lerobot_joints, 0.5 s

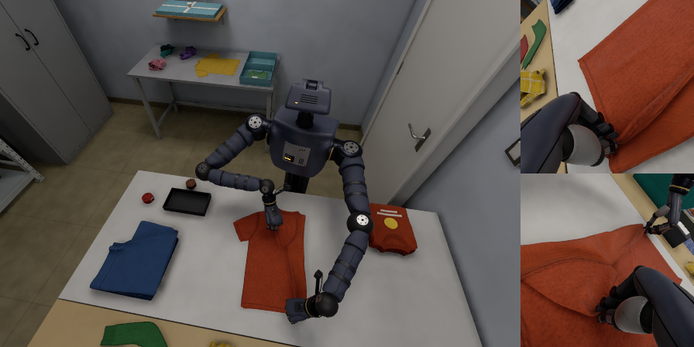R joints 67 31 -89 130 37 -73 58, 383 15 831, 0 0 -100, 73 69 0, 0, tips 14 42 125, 22 52 126, 2 49 126, -13 46 122, -28 49 109. L joints 84 23 -96 35 119 -68 -67, 690 221 828, -5 16 -99, -31 94 17, 0, tips 15 -40 125, 21 -51 126, 4 -48 126, -13 -47 121, -28 -49 109. Torso joints 625. Base. Camera 918 142 1908, -58 -24 -78, -39 92 2
{"right_j1.pos": 67.3, "right_j2.pos": 30.8, "right_j3.pos": -89.1, "right_j4.pos": 129.6, "right_j5.pos": 37.1, "right_j6.pos": -73.0, "right_j7.pos": 58.1, "right_grip.pos": 0, "right_thumb_x.pos": 13.8, "right_thumb_y.pos": 42.5, "right_thumb_z.pos": 125.5, "right_index_x.pos": 22.2, "right_index_y.pos": 51.9, "right_index_z.pos": 126.2, "right_middle_x.pos": 1.6, "right_middle_y.pos": 49.4, "right_middle_z.pos": 125.9, "right_ring_x.pos": -12.6, "right_ring_y.pos": 46.5, "right_ring_z.pos": 122.1, "right_little_x.pos": -27.7, "right_little_y.pos": 48.9, "right_little_z.pos": 108.8, "left_j1.pos": 83.7, "left_j2.pos": 23.1, "left_j3.pos": -95.8, "left_j4.pos": 35.3, "left_j5.pos": 118.5, "left_j6.pos": -67.9, "left_j7.pos": -66.6, "left_grip.pos": 0, "left_thumb_x.pos": 14.9, "left_thumb_y.pos": -39.9, "left_thumb_z.pos": 124.6, "left_index_x.pos": 21.0, "left_index_y.pos": -51.2, "left_index_z.pos": 125.9, "left_middle_x.pos": 3.7, "left_middle_y.pos": -48.3, "left_middle_z.pos": 125.8, "left_ring_x.pos": -12.9, "left_ring_y.pos": -47.2, "left_ring_z.pos": 121.1, "left_little_x.pos": -28.0, "left_little_y.pos": -48.9, "left_little_z.pos": 109.3, "t1.pos": 624.7, "forward.pos": 0.0, "left.pos": 0.0, "turn_left.pos": 0.0}

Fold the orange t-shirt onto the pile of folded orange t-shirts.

{"right_j1.pos": 66.3, "right_j2.pos": 30.4, "right_j3.pos": -89.8, "right_j4.pos": 129.0, "right_j5.pos": 35.7, "right_j6.pos": -72.6, "right_j7.pos": 58.2, "right_grip.pos": 0, "right_thumb_x.pos": 19.1, "right_thumb_y.pos": 81.2, "right_thumb_z.pos": 106.3, "right_index_x.pos": 18.3, "right_index_y.pos": 28.3, "right_index_z.pos": 115.3, "right_middle_x.pos": 5.5, "right_middle_y.pos": 38.0, "right_middle_z.pos": 119.8, "right_ring_x.pos": -12.6, "right_ring_y.pos": 46.4, "right_ring_z.pos": 122.1, "right_little_x.pos": -27.6, "right_little_y.pos": 48.8, "right_little_z.pos": 108.8, "left_j1.pos": 84.6, "left_j2.pos": 19.8, "left_j3.pos": -99.2, "left_j4.pos": 33.5, "left_j5.pos": 114.7, "left_j6.pos": -67.9, "left_j7.pos": -59.3, "left_grip.pos": 0, "left_thumb_x.pos": 19.0, "left_thumb_y.pos": -74.5, "left_thumb_z.pos": 106.4, "left_index_x.pos": 18.9, "left_index_y.pos": -30.6, "left_index_z.pos": 115.9, "left_middle_x.pos": 5.0, "left_middle_y.pos": -37.9, "left_middle_z.pos": 120.0, "left_ring_x.pos": -12.9, "left_ring_y.pos": -47.2, "left_ring_z.pos": 121.2, "left_little_x.pos": -27.9, "left_little_y.pos": -49.6, "left_little_z.pos": 109.3, "t1.pos": 624.7, "forward.pos": 0.0, "left.pos": 0.0, "turn_left.pos": 0.0}
